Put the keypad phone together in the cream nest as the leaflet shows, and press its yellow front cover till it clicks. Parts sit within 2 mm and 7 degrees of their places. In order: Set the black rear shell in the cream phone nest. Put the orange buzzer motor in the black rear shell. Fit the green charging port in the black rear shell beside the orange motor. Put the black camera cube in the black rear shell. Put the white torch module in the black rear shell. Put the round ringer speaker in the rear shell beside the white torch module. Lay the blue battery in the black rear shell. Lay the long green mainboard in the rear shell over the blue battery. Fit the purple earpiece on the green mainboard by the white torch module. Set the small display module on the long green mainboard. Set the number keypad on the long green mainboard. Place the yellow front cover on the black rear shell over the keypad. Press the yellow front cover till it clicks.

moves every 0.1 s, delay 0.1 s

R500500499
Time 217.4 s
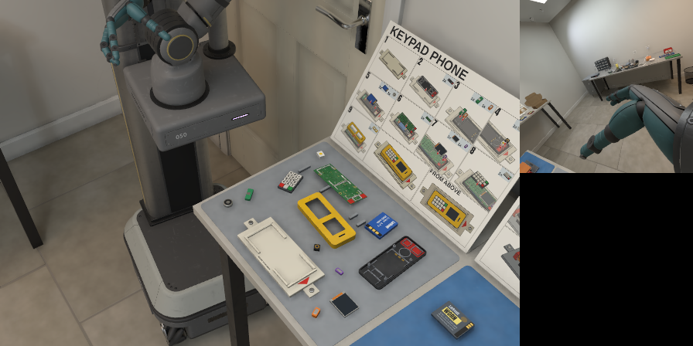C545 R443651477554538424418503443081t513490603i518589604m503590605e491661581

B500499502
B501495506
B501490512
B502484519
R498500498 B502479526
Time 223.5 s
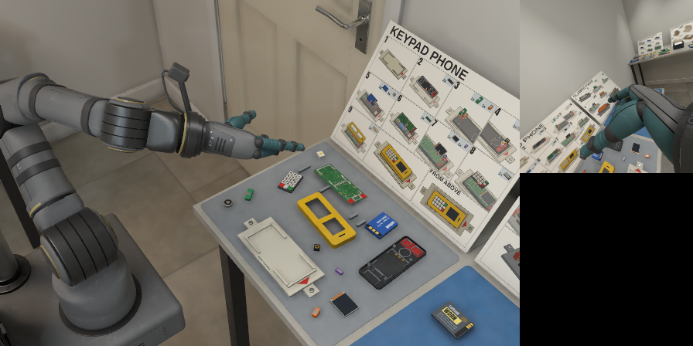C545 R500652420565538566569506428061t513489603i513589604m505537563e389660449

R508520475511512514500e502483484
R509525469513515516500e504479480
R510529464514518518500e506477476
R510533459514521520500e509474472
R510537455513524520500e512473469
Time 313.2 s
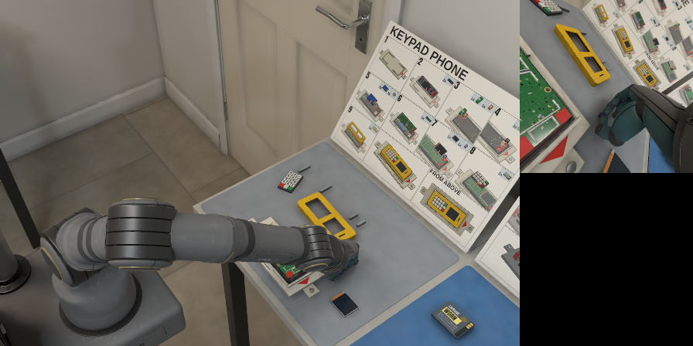C545 R531747423500600500572500569000t515530590i516547591m505537560e457654375

R500493500500501500500
R499488500500503500500t500504498m500500497
R498483500500506500500
R497478500500509500500
R495475500500514500500m500500498
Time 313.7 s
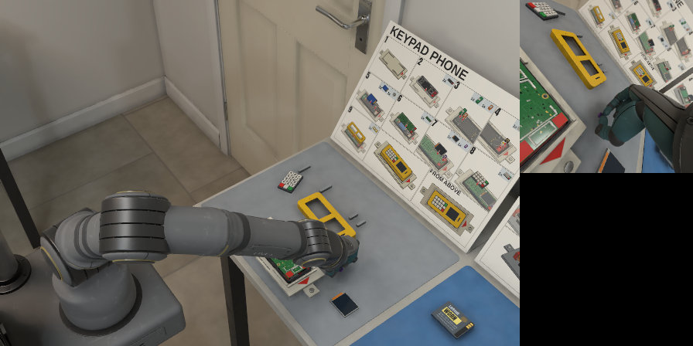C545 R530743423500600500575500567000t515530590i515547592m505537557e455652376

R489477500500526501500
R484482499500538501500
R484487499500540500500
R487491498501535499500
R490493498501528499500
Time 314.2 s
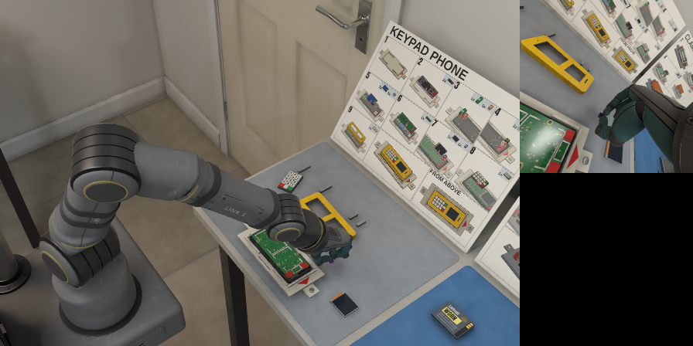C545 R525736423499600500596501529000t515530590i515547592m505537555e443638398

R491496498501524499500e482492536
R491497499501523500500e485495530
R491498500501526500500e486497525
R489498499501529500500
R489498499500532499500
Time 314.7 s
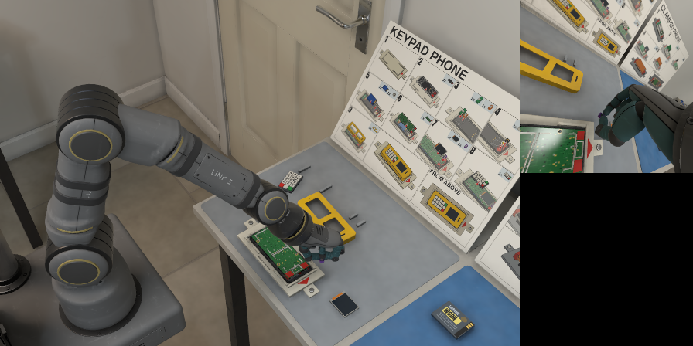C545 R521735423499600502600501499000t515530590i515547592m505537555e438636408

R488498498500536499500
R485498498500544499500
R482501498501550499500
R479506499501554498500
R479510499500551499500
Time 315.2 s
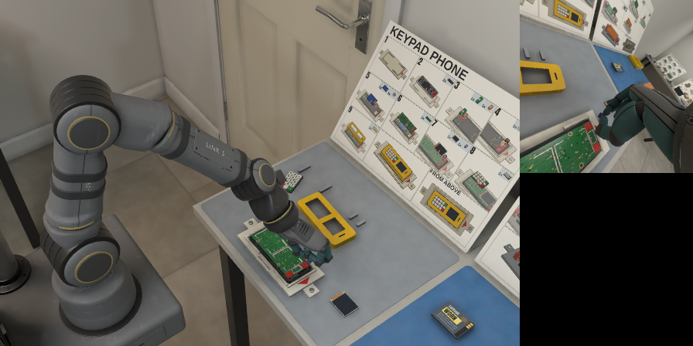C545 R514735422502600503580501441000t515530590i515547592m505537555e435636414

R482512499500542499500
R488511499500529500500
R493508500500517500500
hold
hold
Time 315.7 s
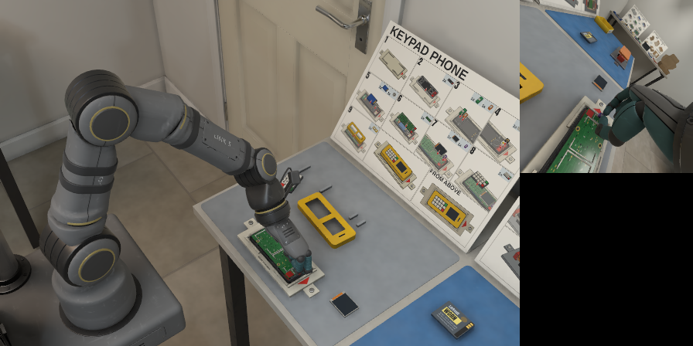C545 R509739422503600502551500414000t515530590i515547592m505537555e440638420

hold
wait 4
R501501500499499500500
R501503500499498501500
R501505500
R501506500
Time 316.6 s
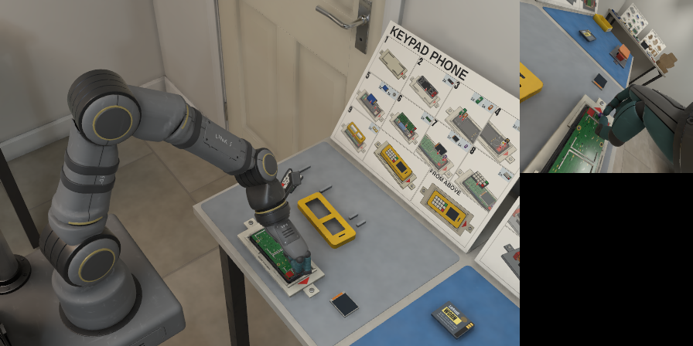C545 R509740422503600501551500414000t515530590i515547592m505537555e440639420

R501505500
R501504500t500504499i501496497m500501499
R501503500
hold
R500502500
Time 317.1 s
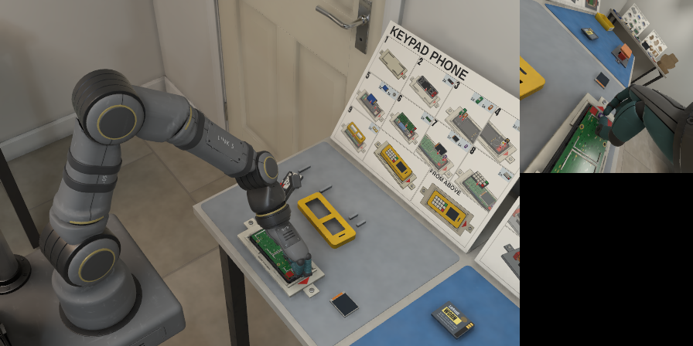C545 R510741422502600501552500414000t514530591i516546591m505538554e441639421

R500501500
hold
hold
Rt500504498i500497499
R500500500t500502499i500499499
R500499500t500499500i500501500
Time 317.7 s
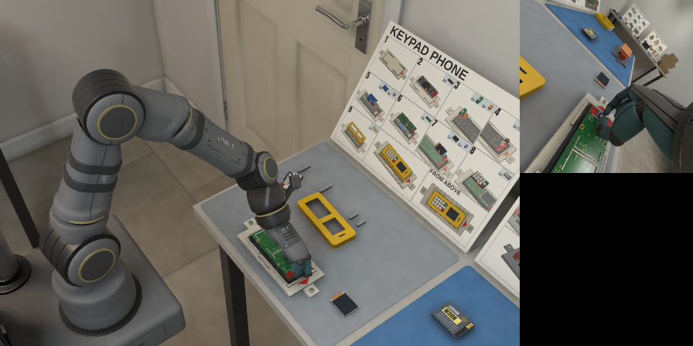C545 R510742422503600501552500414000t514530591i516546591m505538554e441639421

R500498500
R501496500t500498500i500502500
R501493500t500496500i499504500m500499502
R499490499t500497500i499504501m500499505
R497488497i499503501m500500505
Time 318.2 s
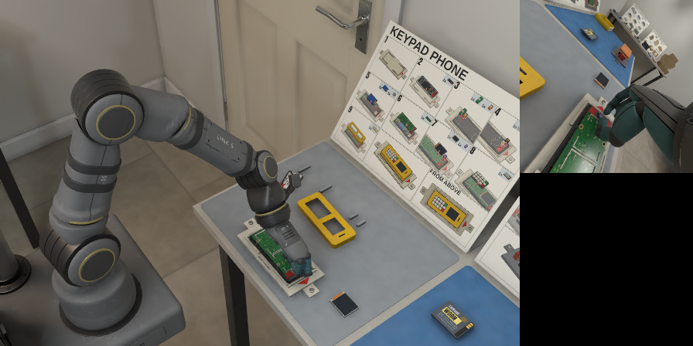C545 R509741422503600501552500414002t514528591i515549591m505537554e441639421

R496490497i500502501m500500505
Ri500501500m500500502
Rt500500499m500500502
Rm500500502
hold
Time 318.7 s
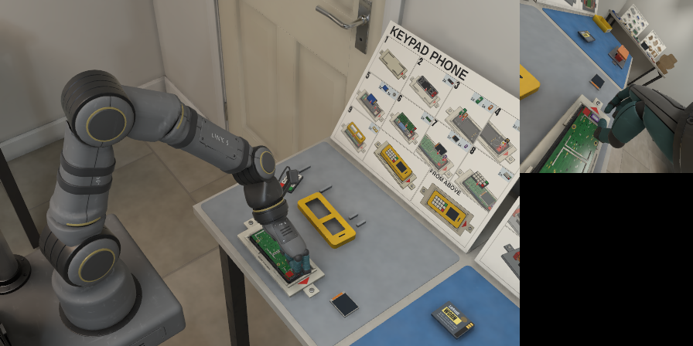C545 R508737421503600501552500414006t514526590i515552591m505537562e438638419

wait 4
R505495497499507500500t500494501i499506500
R509490494499516500500t499489500i498512500
R517490489500531501500t499489500i498512500
R523494485500543501500t499492500
R528498482500552501500
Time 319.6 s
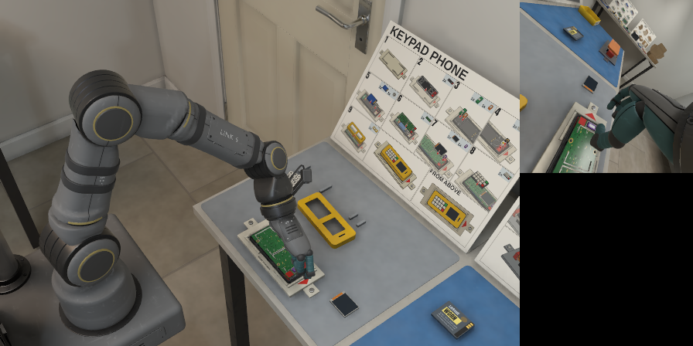C545 R512735418502600500527500404023t513515590i513564592m505537562e443640422

R529500481500556501500
R530500480500557501500
R530502480501558501500
R530509480501557501500
R529516481501555500500e554554487
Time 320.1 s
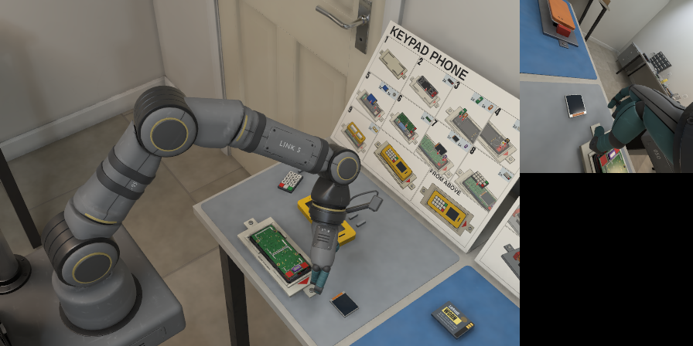C545 R524735410501600499451500413025t513514591i513565592m505537562e464655427

R524518484501545500500
R518516488501534500500
R510510492501520500500
R505505496
R502501499500504500500
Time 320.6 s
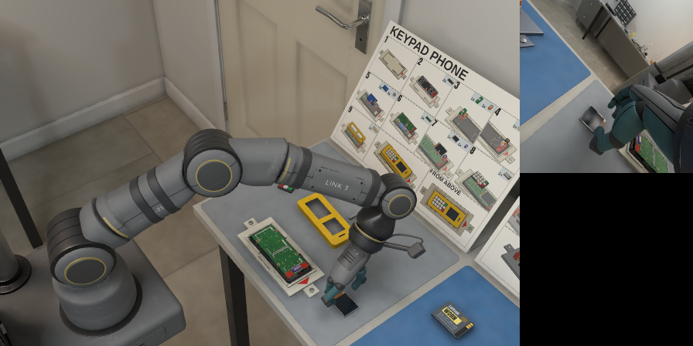C545 R531741406500600500418500443025t513513591i513565592m505537562e476670421

hold
hold
hold
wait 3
R500507499
R500514499
